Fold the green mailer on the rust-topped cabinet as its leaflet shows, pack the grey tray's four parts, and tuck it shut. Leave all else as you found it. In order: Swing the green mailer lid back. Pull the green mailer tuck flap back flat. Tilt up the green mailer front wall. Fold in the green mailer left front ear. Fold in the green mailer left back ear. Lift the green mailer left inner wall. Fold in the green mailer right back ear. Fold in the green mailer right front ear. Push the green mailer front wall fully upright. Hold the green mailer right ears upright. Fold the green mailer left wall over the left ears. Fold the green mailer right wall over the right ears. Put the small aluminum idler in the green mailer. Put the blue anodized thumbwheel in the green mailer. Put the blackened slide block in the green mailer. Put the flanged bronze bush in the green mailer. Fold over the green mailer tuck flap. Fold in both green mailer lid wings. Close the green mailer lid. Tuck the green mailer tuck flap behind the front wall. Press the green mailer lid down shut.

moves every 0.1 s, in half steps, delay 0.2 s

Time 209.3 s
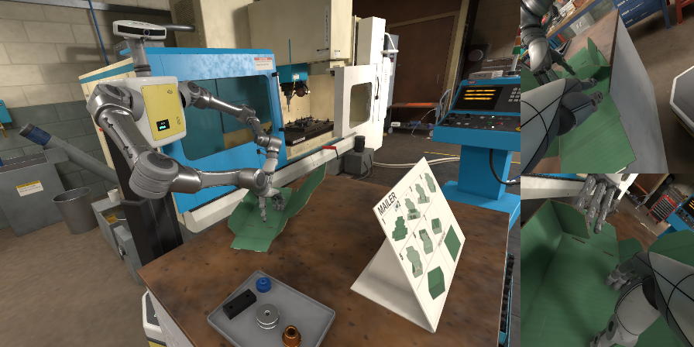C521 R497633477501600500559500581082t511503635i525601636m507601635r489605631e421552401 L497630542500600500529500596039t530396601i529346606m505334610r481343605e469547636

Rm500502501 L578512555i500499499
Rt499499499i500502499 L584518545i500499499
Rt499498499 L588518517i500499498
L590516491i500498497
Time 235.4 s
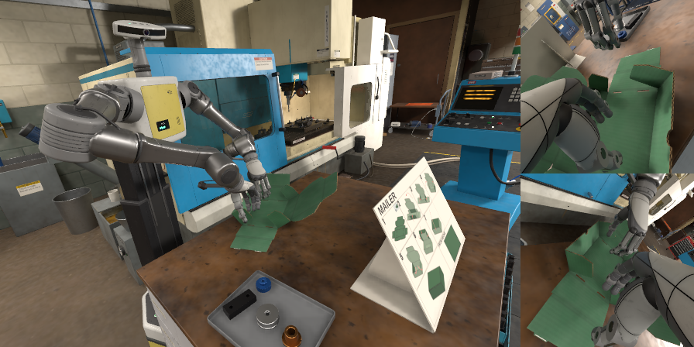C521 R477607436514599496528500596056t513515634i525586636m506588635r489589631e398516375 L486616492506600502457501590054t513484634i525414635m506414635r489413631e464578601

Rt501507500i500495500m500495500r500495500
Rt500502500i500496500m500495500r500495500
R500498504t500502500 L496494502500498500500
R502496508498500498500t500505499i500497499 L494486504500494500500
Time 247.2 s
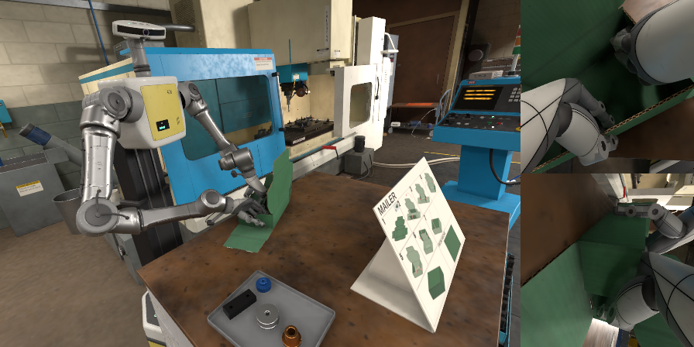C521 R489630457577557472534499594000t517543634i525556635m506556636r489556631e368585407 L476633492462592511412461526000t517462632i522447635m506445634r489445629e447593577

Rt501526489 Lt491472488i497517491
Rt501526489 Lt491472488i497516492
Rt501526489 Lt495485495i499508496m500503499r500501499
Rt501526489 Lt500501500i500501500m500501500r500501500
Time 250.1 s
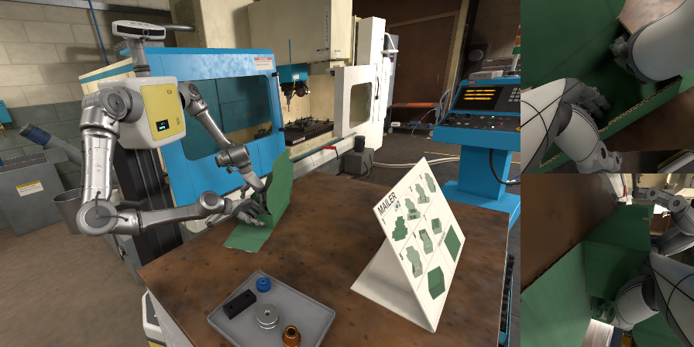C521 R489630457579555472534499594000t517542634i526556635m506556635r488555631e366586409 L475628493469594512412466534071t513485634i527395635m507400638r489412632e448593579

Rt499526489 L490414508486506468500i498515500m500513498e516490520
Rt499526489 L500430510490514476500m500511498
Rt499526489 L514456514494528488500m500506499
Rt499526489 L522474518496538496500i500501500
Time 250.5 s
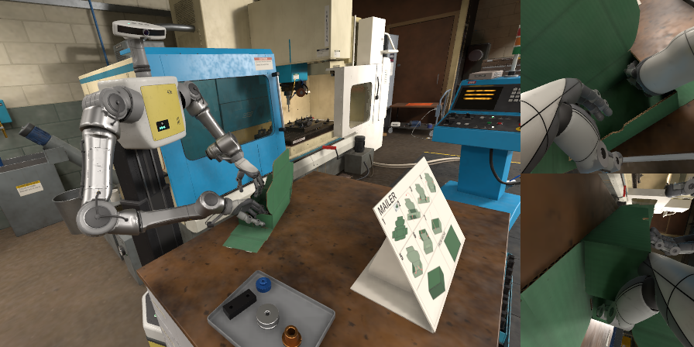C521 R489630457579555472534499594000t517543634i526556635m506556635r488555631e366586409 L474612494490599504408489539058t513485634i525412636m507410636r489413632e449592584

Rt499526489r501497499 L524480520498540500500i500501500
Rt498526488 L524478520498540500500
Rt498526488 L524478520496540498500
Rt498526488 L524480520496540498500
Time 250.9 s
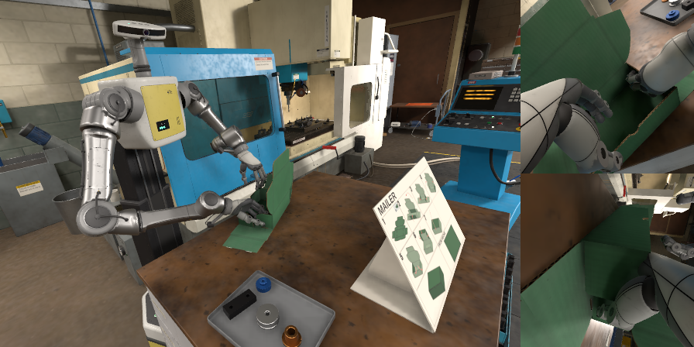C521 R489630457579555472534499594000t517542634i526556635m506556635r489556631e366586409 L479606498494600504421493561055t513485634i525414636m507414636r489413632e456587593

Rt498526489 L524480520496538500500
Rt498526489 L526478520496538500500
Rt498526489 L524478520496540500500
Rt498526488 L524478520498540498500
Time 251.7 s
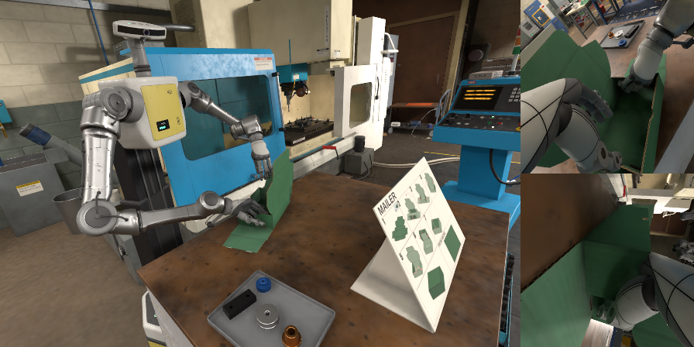C521 R489630457579555472534499594000t517543634i526556635m506556635r489556631e366586409 L490598506499600503468497595055t513485634i525414636m507414636r489413632e469568612

Rt498526489 L524480518498540498500
Rt498526488 L526484530492536496500
Rt498526488 L530494550484530496500
Rt498526488 L534506572476528496500
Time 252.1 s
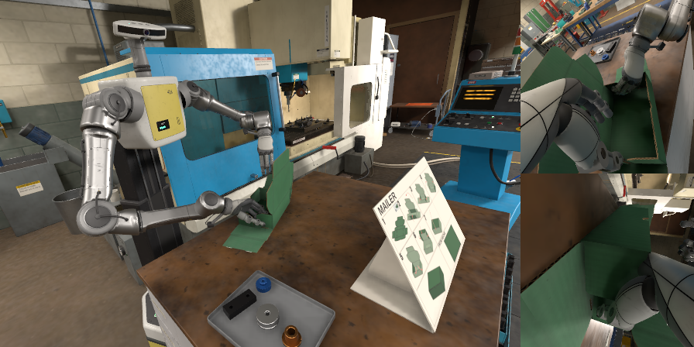C521 R489630457579555472534499594000t517542634i526556635m506556635r489555631e366586409 L494595509500600501493499600055t513485634i525414636m507414636r489413632e475557618

Rt498526488 L535512582472524494500
Rt498526489 L535516586468522494500
Rt498526489 L537516586468522492500
Rt498526488 L539516584470522492500
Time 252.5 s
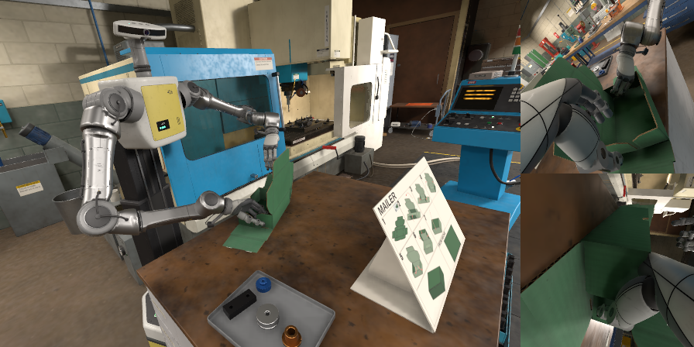C521 R489630457579555472534499594000t517543634i526556635m506556635r489555631e366586409 L502595523504598482516517597055t513485634i525414636m507414636r489413632e471549633

Rt498526488 L537516582470522492500
Rt498526488 L537516582470522494500
Rt498526488 L537518582470524494500
Rt498525488i496487494 L532534572468522496500
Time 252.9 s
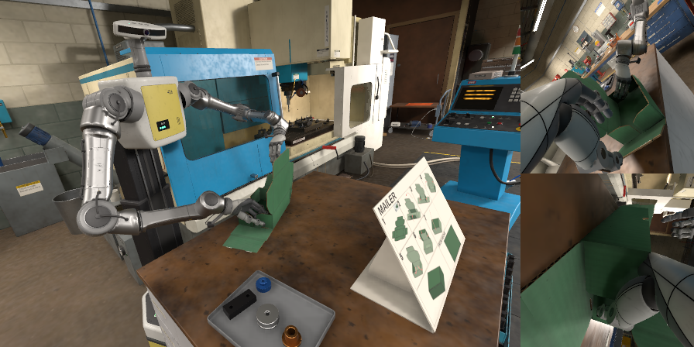C521 R489630457579555472534499594000t517543634i526556635m506556635r489555631e366586409 L510598538505593462530534589055t513485634i525414636m507414636r489413632e461547644

Rt498525489 L524562552466518504500
Rt498525489 L514588528470512510500
Rt497525489 L504606506476510510500e517566420
Rt497525489 L496588494484506508500
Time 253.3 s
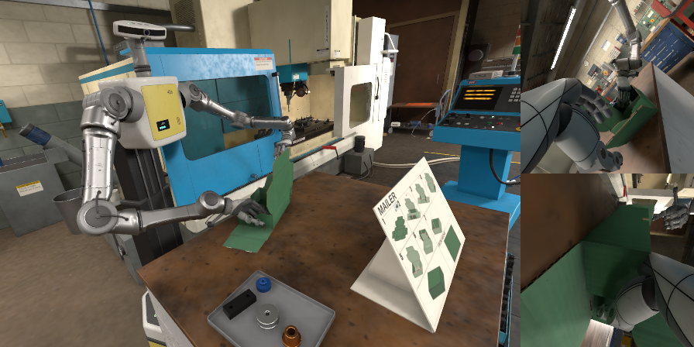C521 R489630457579555472534500594000t517543634i525556635m506556635r489555631e366586409 L517607553499578438544556570055t513485634i525414636m507414636r489413632e457557640

Rt497525489 L494546492
Rt497525489
Rt497525489 L494500498502502500500
Rt497525489
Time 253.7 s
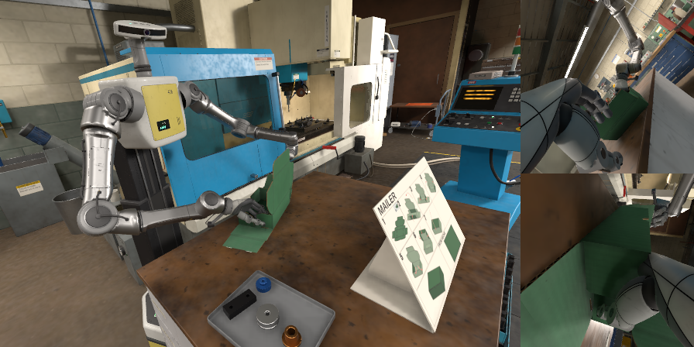C521 R489630457579555472534500594000t517543634i524556635m506555635r489555631e366586409 L517621553494571430543565563055t513485634i525414636m507414636r489413632e459567628

Rt497525489
Rt497525489 L496506482502502500500
Rt497525489r500496498 L492518456502504500500
Rt497525489 L486520438500504502500
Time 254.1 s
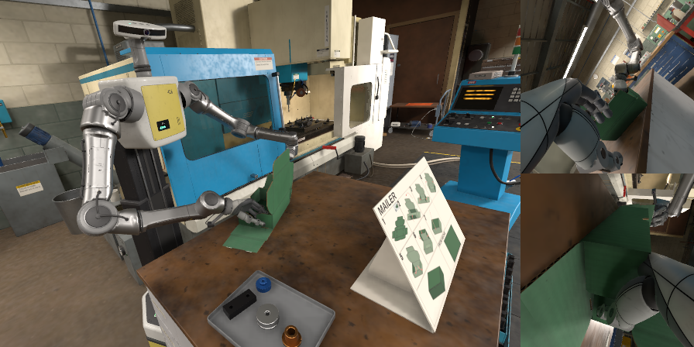C521 R489630457579555472534500594000t517543634i524556635m506555635r489555631e366586409 L517621553494571430543565562055t513485634i525414636m507414636r489413632e459568628

Rt497525489 L480508438
Rt496525489r500497499 L478490448498502500500e500508490
Rt496525489 L478474456496502502500e500502498
Rt496525489i498488495 L480466458494500502500e500502498
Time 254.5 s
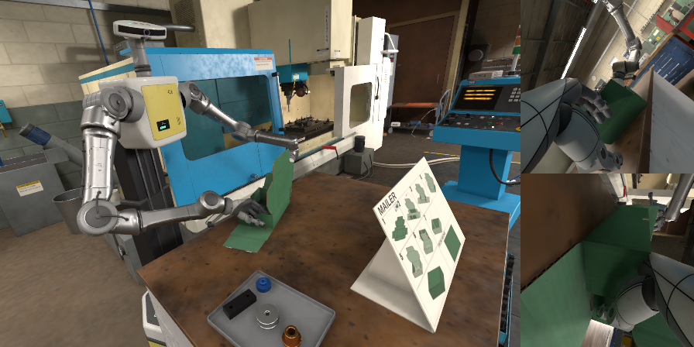C521 R489630457579555472534500594000t517543634i524556635m506555635r489555631e366586409 L515624542491571431544565562055t513485634i525414636m507414636r489413632e460571622

Rt496525489 L480466456494500502500
Rt496525489 L480468456492502502500
Rt496525489 L478472452492502504500
Rt496525489r500496498 L478476450494502502500
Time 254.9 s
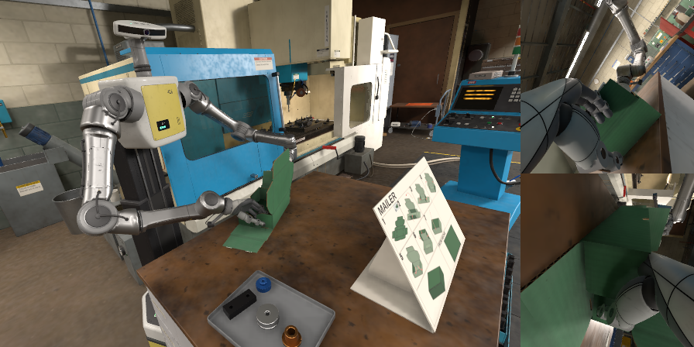C521 R489630457579555472534500594000t517543634i525557635m506555635r489555631e366586409 L510617532490569428544568559055t513485634i525414636m507414636r489413632e460571622

Rt496525489 L478480448496502502500
Rt496525489 L476486448e504508484
Rt496525489 L474494446498500500500e502510482
R498504498498502496500t496525489r500497499 L478502452e500510482
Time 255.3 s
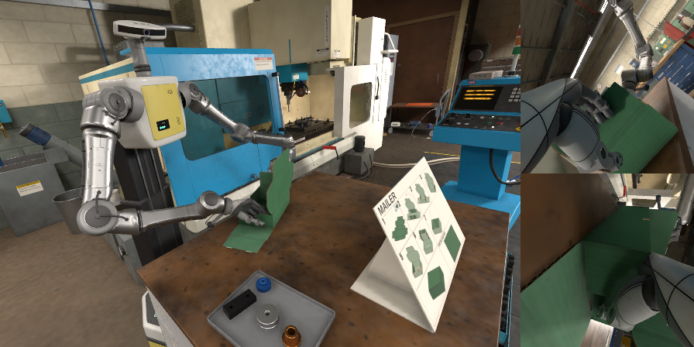C521 R489630457579555472534499594000t517543634i525557635m506555635r489555631e366586409 L506613521487566426543571555054t513485634i525414635m507414636r489413632e459574620

R496506500498504498500t496525489 L482510462502498498500i500498500
R494506500t496525489 L484516470504498498500i500496500
R492506500500504500500t496525489 L484518472506498498500
R490508500t495525489r500496498 L486522476510496496500i500496500
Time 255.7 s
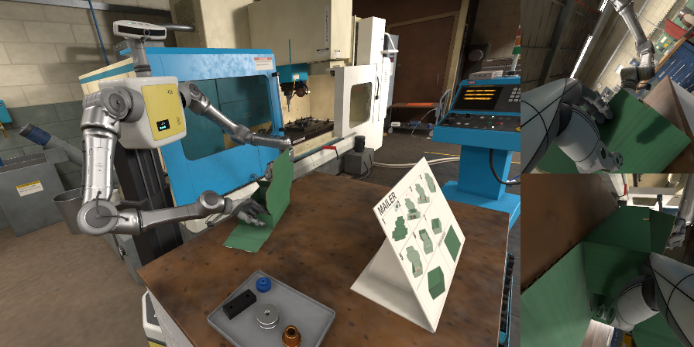C521 R489630457578555471535500594000t517542634i525556635m506555635r489555631e366586409 L502614512488566426544571556053t513485634i525417635m507414636r489413632e460575617

R490506500500504500500t495525489m500490495 L488524480514496492500
R492506500500504500500t495525489 L490520486512496494500
Rt495525489r500498499 L494510494508498496500i501500501
Rt495525489m499491495
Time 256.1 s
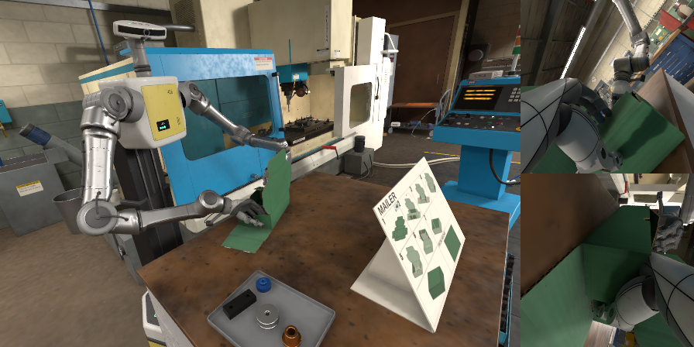C521 R487631457576556469537500593000t517542634i525556635m506555635r489554631e365587410 L500619508491572431545565562056t513485634i525412635m507414636r489413632e459576615

Rt495525489 Li501502501
Rt495525489 Lt500499500
Rt495525489 Lt500498501i500500499m500501500r500501500
Rt495525489m500490495 Lt500493500i500502499m500502499r500505500
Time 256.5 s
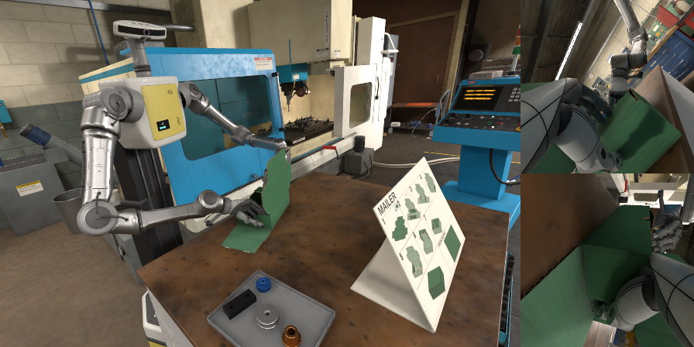C521 R487631457576556469538500593000t517542634i525556635m506555635r489555631e365587410 L500620507492573432545563563057t513486634i525411636m507414636r489413632e460576616

Rt495525489 L498502498504498496500t500492499i499504499
Rt495525489 L496504496514496490500t500493499m500502500
Rt495525489m500491495 L494506494524496484500t500494499i500506500m500502500r500502500
Rt495525489 L494506492528494482500t500495500m500502500
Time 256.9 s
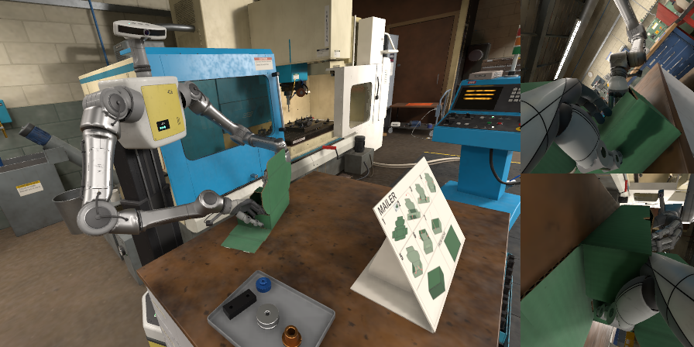C521 R487631457576556469538500593000t517542634i525556635m506555635r489555631e365587410 L500620508494575434545561565053t513483634i525411635m507416635r489418632e459576616

Rt495525489 L498510492526492482500t500495500i500505500m500502500r500502500e526466514
Rt495525489m498492496 L504516490526490482500t499495500i500504500m500502500e526470506
Rt495525489 L508520488526490482500t499495500i500504500m500502500r500502500
Rt495525489 L510520488526490482500t499495499i500505500m500502500r500503500
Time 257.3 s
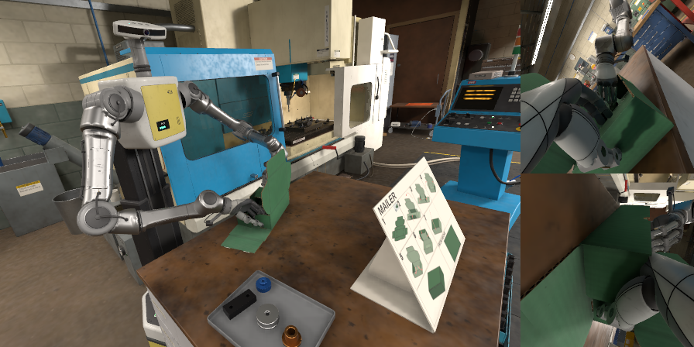C521 R487631457576556469538500593000t517542634i525556635m508555635r489555631e365587410 L500623507507586450548541577046t514479634i525415635m507418635r489420632e463570620

Rt495525489m500491495 L510522490526490482500t499495499m500502500
Rt495525489 L510522490526490482500t499495499i499505500m500502500r500502500
Rt495525489 L512522490526490484500t498496500m500502500r500502500
Rt495525489 L518524490528488484500t498495500i500504500m500502500
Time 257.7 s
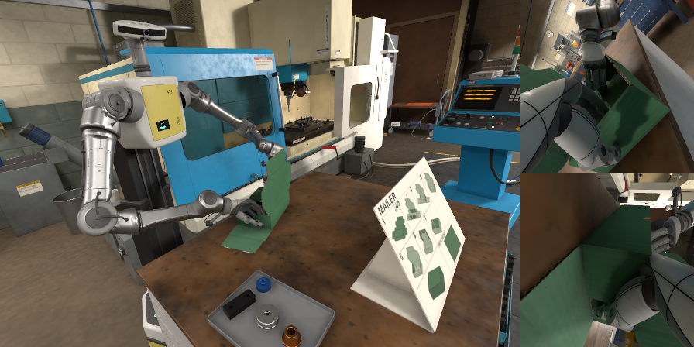C521 R487631457576556469538500593000t517542634i525557635m507555635r489555631e365587410 L503628506521593468546520587040t514476633i525418635m506421635r489423632e468566618

Rt494525489m499492496 L520520492524490488500t498494499i500505499m500503500r499502500
Rt494525489 L512508498512494492500t498493499i500506499m500504500r499502500
Rt494525489 L504502502t498492498i500507499m500505499r500503500
Rt494525489 L502502506t498491498
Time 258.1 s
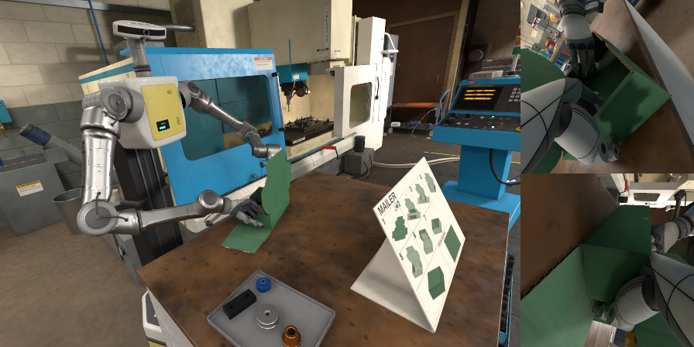C521 R487631456576556469538500593000t517542634i525557635m508555635r489555631e365587410 L507632504530594486540500591034t515472633i525421635m506423635r489425632e469569612

Rt494525489 L502502506t497490498i500507499m500505499
Rt494525489 L502502506t497490498i500508499m500505499r500501500
Rt494525489 L502502506t497489497i500508499m500505499r500502500
Rt494525489 L502502506t497488497i499508499m500506499r500502500
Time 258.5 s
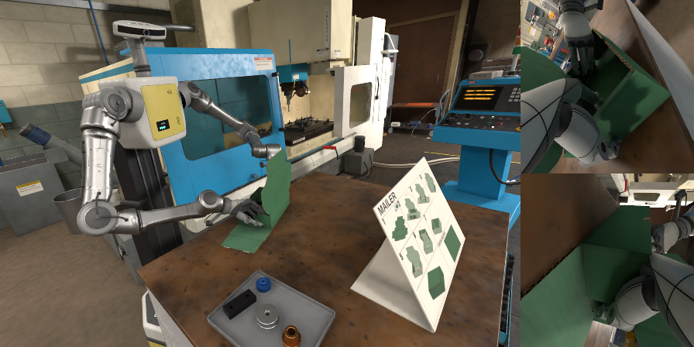C521 R487631457576556468538500592000t517542634i525557635m508555635r489555631e365587410 L508632505531594486540500592027t515469633i525424635m507426635r489427632e469569612

Rt494525489 L504502506t497487496i499509498r500502500
Rt494525489 L504502506t496486496i499510498m500507498r500502500
Rt494525489 L504502506t496486496i499510498m499508498
Rt494525489 L504502508t496485495i499511497m499508497r500504499
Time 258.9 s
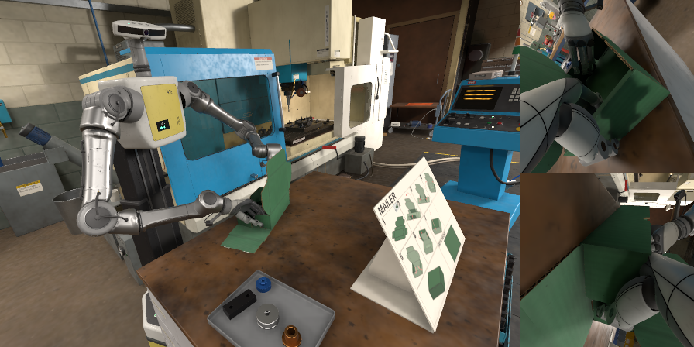C521 R487631456576556468538500592000t517542634i525557635m508555635r489555631e365587410 L508632505531594486540500592024t516467633i525426635m507428635r489429632e469569612

Rt494525489 L504502508t496484495i499512497m499509497r500505498
Rt494525489 Lt495483494i499513497m500510497
Rt494525489m498491495 Lt495482494
Rt494525489 Lt495481493i499513497m500510497
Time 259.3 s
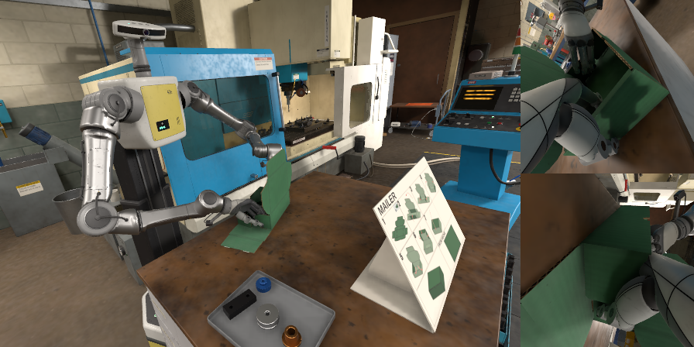C521 R487631457576557468538500592000t517542634i525556635m508555635r489555631e365587410 L509632506531594486540500592022t516465633i525426635m506428635r489431631e469568612

Rt494525489 Lt495479493i499513497m500510497
Rt494525489 Lt495479492i499513497m499510497
Rt494525489m499490495r500498499 Lt494478492r500503499
Rt494525489 Lt494477491i499512496m499510496
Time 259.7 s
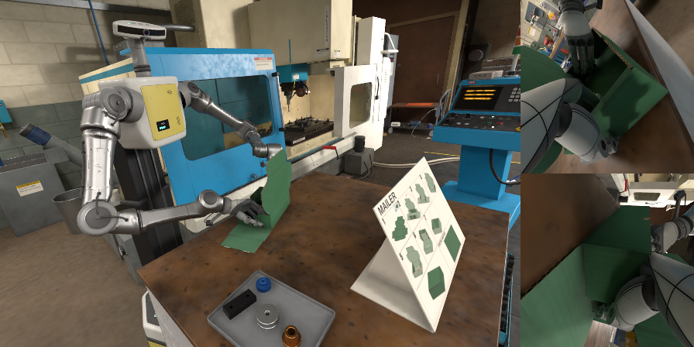C521 R487631457576557468538500592000t517542634i525556635m506555635r489555631e365587410 L509632506531594486540500592016t516463633i524430634m507431634r489432631e469568612

Rt494525489 Lt494476490i499512496m500510496r500503499
Rt494525489m500490494 Lt494476489i499512496
Rt494525489 Lt493476490m500508497
Rt494525489i497487494r500499500 Lt493478490i499509497m500508497
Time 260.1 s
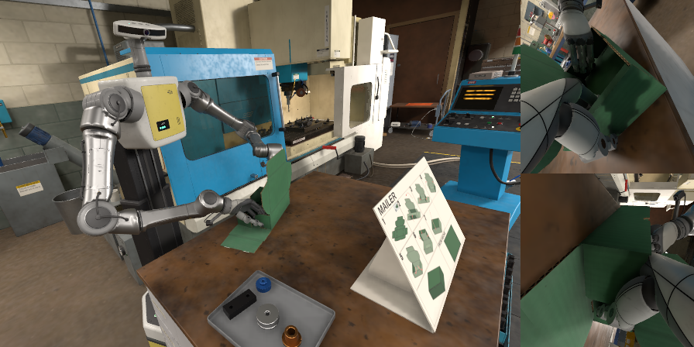C521 R487631457576557468538500592000t517542634i525557635m505555635r489555630e365587410 L509632507531594487540500592004t518457631i524437633m506437633r489435630e469568613

Rt494525489 Lt493477489i499510497m499509496
Rt494525489 Lt493475488m499510496r500502500
Rt494525489 Lt492474487i499511496
Rt494525489r500498499 L496500500498500498500t491477489i499509497
Rt494525489 L496500500494500488500t490480491i499507498m500508497
Rt493525489 L494502500492500478500t490483493i499505499
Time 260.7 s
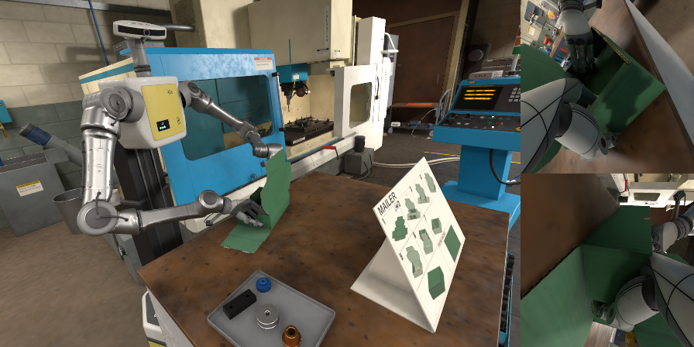C521 R487631457576557468538500592000t517542634i525557635m505555635r489555631e365587410 L509632507531594487540500592004t517457631i525438633m506437633r489436630e469568613

Rt493525489r500499500 L492504502490500474500t491485494i499503499m500507497
Rt493525489 L492504502488500474500t491485494i500502500
Rt493525489 L494506502488500474500t492485494m499507497
Rt493525489r500498499 L494506502488500474500t492485495m499506498
